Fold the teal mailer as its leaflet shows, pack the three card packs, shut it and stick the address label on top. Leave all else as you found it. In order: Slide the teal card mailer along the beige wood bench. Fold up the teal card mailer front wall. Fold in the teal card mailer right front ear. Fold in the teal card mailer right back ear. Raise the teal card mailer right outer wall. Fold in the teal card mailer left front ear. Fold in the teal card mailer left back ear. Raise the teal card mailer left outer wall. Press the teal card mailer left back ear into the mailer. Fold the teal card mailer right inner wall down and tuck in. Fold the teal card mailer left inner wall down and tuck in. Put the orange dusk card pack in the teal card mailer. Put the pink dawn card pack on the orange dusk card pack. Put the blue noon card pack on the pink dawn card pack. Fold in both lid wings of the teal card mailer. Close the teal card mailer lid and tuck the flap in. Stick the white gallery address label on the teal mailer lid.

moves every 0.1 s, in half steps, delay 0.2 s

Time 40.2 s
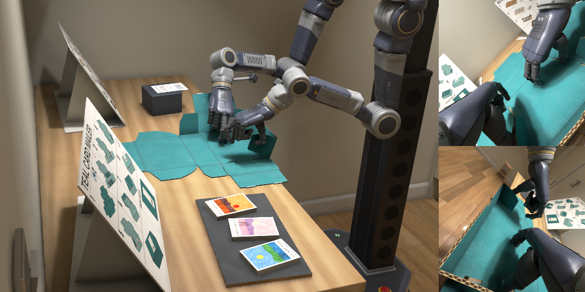C525 R505677635485599496514498401072t514502624i522590625m506590625r490541565l479540558e564647705 L520671603491600498599509505038t514490610i516419612m506457574r490460565l479461559e620654615

L517516526501500487500
L497504506498502496500t501498501
L460490488495512506500
L422478473489524515500t501498501
L412476464487528518500
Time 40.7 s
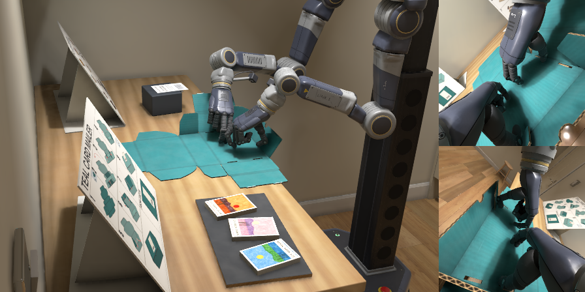C525 R505677635485599496514498401072t514502624i522590625m506590625r490541565l479540558e564647705 L523677612505600500600495504037t515490610i516419612m506457574r490460566l478461559e617654614

L421478459487530518500t500499500
L446482446485530516500t499500500
L469488435484530515500t499500500
L483494432484530515500
L490496430482530514500
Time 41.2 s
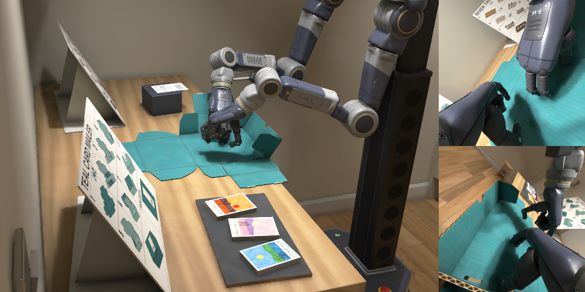C525 R505677635485599496514498401072t514502624i523590625m506590625r490541565l479540558e564647705 L503671601489599489597508477035t516488611i516419612m506457574r490460566l478461559e603651610

L493502427485530514500
L495510428488532513500
L496530432495534514500
L498546439501532514500
L499542465502518510500
